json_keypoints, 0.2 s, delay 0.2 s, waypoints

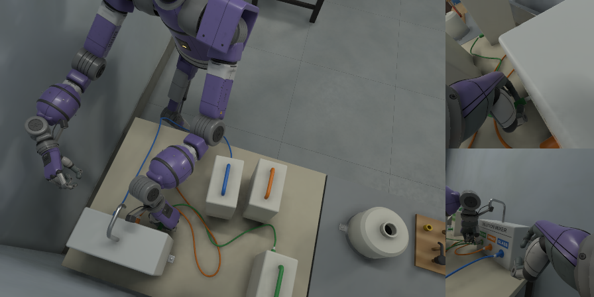R 642 -16 900, 4 72 -69, 68 49 55, 12, tips 18 28 106, 18 66 107, 7 43 74, -10 40 66. L 609 275 820, 24 -26 -93, 16 -94 30, 2, tips 20 -35 106, 18 -59 108, 7 -46 63, -10 -43 56. Base. Camera 669 494 1840, -38 -17 -91, -51 86 5
{"right": {"points": [637.4, -102.0, 983.1, 631.2, -23.5, 891.1, 652.9, -7.7, 908.8], "thumb": [17.8, 27.6, 106.2], "index": [17.6, 66.3, 107.4], "middle": [6.6, 43.3, 74.0], "ring": [-9.8, 39.9, 66.1]}, "left": {"points": [580.1, 306.0, 931.7, 611.2, 264.3, 823.0, 607.7, 285.0, 816.3], "thumb": [19.6, -35.1, 105.7], "index": [18.3, -58.6, 107.5], "middle": [6.6, -45.6, 62.8], "ring": [-10.0, -43.3, 55.6]}, "base": [0.0, 0.0, 0.000]}

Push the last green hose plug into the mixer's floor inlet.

{"right": {"points": [637.8, -101.8, 983.7, 631.5, -23.4, 891.6, 653.4, -7.4, 909.5], "thumb": [17.7, 27.5, 106.2], "index": [17.7, 65.7, 107.7], "middle": [6.6, 43.3, 74.1], "ring": [-9.8, 39.9, 66.2]}, "left": {"points": [583.2, 307.0, 932.1, 612.7, 266.3, 822.7, 609.5, 285.1, 816.6], "thumb": [19.4, -47.8, 99.4], "index": [22.3, -41.5, 96.6], "middle": [6.6, -45.6, 61.4], "ring": [-10.0, -44.3, 53.6]}, "base": [0.5, 0.1, 0.000]}
